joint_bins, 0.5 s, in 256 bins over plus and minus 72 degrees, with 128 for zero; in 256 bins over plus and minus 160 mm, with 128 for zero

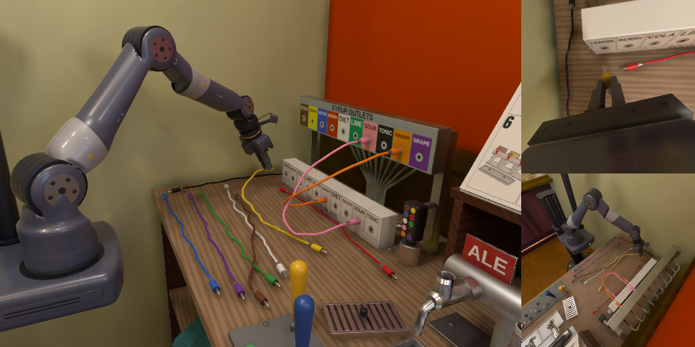R joints -25 50 65 -10 39 19, 661 253 964, 45 9 -89, 20 -98 0, 13. Torso joints 518. Base. Camera 164 -813 1335, 38 86 -32, 91 -41 0

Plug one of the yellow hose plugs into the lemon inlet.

125 140 117 111 129 159 1 128 128 128 128
